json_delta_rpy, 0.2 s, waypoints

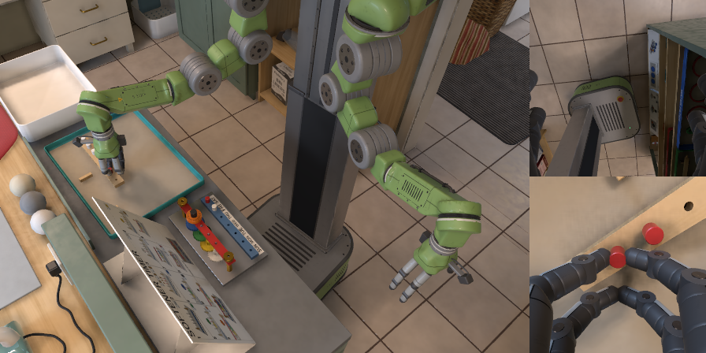R 513 -320 35, 0 0 -100, -64 -77 0, 9, tips 18 -12 146, 18 13 146, -18 5 145, -18 -6 145. L 246 555 125, 0 0 -100, 96 -29 0, 126, tips 18 74 147, 18 -74 147, -18 -74 147, -18 74 147. Base. Camera 905 618 1135, -48 -42 -77, -68 73 2

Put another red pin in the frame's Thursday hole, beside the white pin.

{"right": {"position": {"x": 0.0, "y": 0.3, "z": 4.2}, "grip": 0.00, "thumb": {"thumb_x": 0.0, "thumb_y": 10.9, "thumb_z": -4.4}, "index": {"index_x": 0.0, "index_y": -16.5, "index_z": -6.5}, "middle": {"middle_x": 0.0, "middle_y": -14.8, "middle_z": -7.5}, "ring": {"ring_x": 0.0, "ring_y": 14.8, "ring_z": -7.5}}, "left": {"rotation": {"roll": 0.0, "pitch": 0.1, "yaw": 0.0}}}
